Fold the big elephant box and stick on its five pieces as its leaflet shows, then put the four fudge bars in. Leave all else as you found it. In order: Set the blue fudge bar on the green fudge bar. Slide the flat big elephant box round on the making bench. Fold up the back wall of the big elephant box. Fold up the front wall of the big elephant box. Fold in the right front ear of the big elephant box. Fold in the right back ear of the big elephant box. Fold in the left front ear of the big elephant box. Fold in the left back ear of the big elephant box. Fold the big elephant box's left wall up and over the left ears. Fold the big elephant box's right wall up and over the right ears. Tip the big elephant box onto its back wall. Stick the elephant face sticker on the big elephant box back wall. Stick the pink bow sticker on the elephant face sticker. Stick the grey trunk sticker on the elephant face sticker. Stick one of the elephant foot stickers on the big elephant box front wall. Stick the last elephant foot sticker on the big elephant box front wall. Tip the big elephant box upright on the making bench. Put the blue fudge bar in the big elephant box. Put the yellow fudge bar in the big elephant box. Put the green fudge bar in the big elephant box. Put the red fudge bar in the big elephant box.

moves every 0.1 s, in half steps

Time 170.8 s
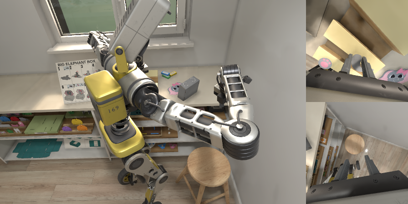C542 R569655400518598511553500415046e546604323 L466711536500600500588500547028e399622533

L610498501500470500500e608502542
L610502501500468500500e609506533
L610506501500466500500e610508523
L610506501501464499500e610506514
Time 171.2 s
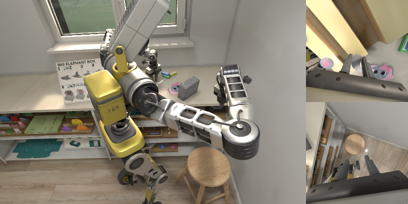C542 R569655400518598511553500415046e546603323 L489712537499600500574501567028e423623540

L609510500500466497500
L610512501500468497500
L609516500500470500500
L609520500500472500500
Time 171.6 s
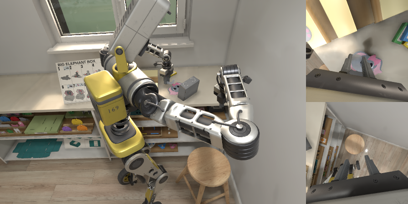C542 R569655400518598511553500415046e546604323 L513715537500600499557501582028e446626540

L606528500500478500500
L598536500501482499500
L572544501
L544548503
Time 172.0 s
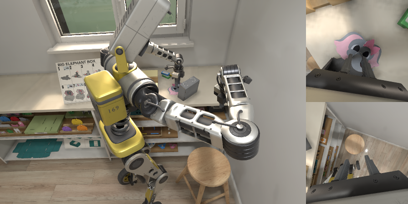C542 R570655400518598511553500415046e546604323 L530721537500600500547501588028e466633532

L519532504
L506512503
hold
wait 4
L497500500
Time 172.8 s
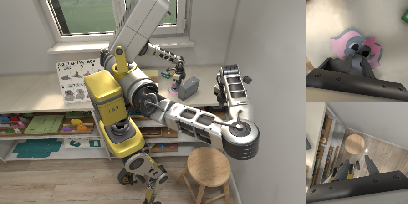C542 R569655400518598511553500415046e546604323 L532726537500600500548500588028e469637529

hold
hold
hold
L501512501
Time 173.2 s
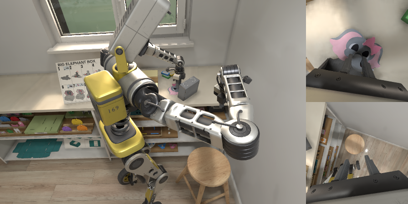C542 R569655400518598511553500415046e546604323 L532726537500600500548500588028e469636530

L502522504
L501526501
L501520501
L500512500
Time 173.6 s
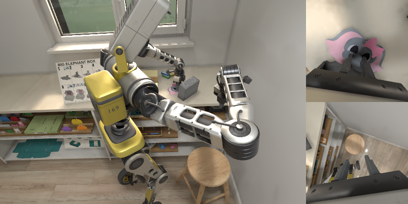C542 R569655400518598511553500415046e546604323 L532730538500600500548500588028e470639528

L500504500500500500510
L500502500500500500507
hold
hold
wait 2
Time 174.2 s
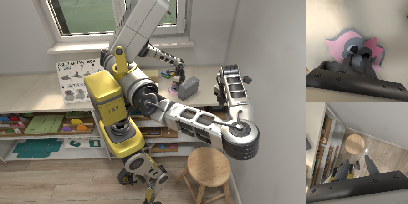C542 R569655400518598511553500415046e546604323 L532730537500600500548500588035e470640528

L500496500
L500490500
L500488503
hold
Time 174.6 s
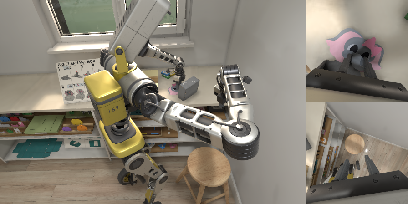C542 R569655400518598511553500415046e546604323 L532729538500600500548500588035e470639528

hold
L501500499500500500465
hold
hold
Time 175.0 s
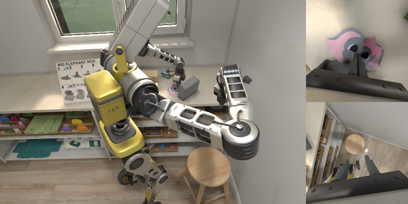C542 R569655400518598511553500415046e546604323 L532729538500600500548500588000e470639528

hold
hold
L500506500
L500512500
L499514499
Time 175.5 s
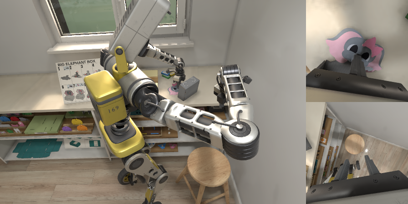C542 R569655400518598511553500415046e546604323 L532730538500600500548500588000e470639528

L500512500
L500514500
hold
hold
L499502501
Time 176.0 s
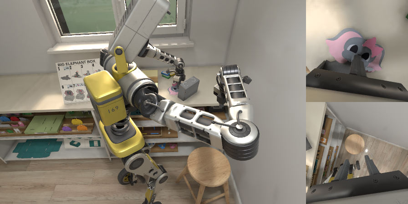C542 R569655400518598511553500415046e546604323 L532730538500600500548500588000e470639528

L497488500500502500500
L487470496500506500500
L470454491500512500500
L437458480500524500500
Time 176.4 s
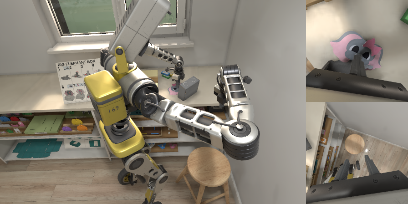C542 R569655400518598511553500415046e546604323 L529724537500600500552500586000e466635531

L412470468500536500510e418458541
L399480459500544500508e414464535
L399486456499548501520e413472526
L398490454499552501500e417478519
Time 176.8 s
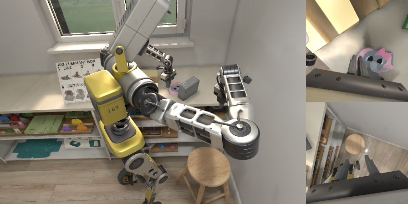C542 R569655400518598511553500415046e546603323 L509719529500600500575499566008e448628539

L398490454499554501535
L396488456499554501500
L396488456499552501518
L396488459500550500500
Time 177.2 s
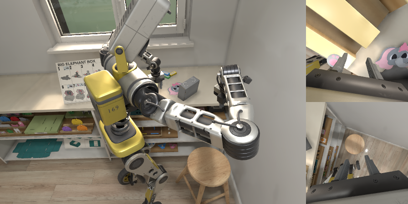C542 R569655400518598511553500415046e546604323 L487717519500600500595500532061e429625541

L395488460500548500507
L395488463499542501500
L395490466499534501500
L393492469500522500500
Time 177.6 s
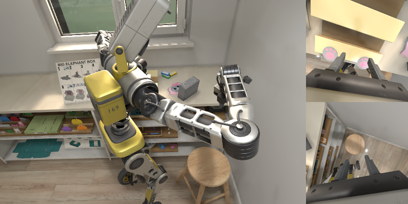C542 R569655400518598511553500415046e546604323 L465714512500600500600500502068e407623536

L396496472500510500500
L413506477
L436514484
L466512493
